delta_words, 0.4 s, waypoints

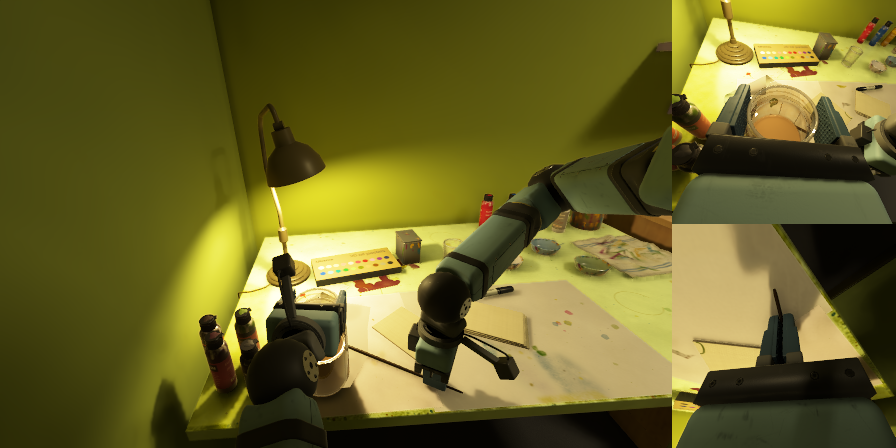R 146 474 378, 0 100 0, -50 0 -86, 4. L -52 320 404, 14 21 97, 99 0 -14, 75. Camera 487, -3 41 91, 100 6 0

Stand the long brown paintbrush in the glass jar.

R up 3 tipaway 0 close 1 L right 0 tipaway 0 close 5
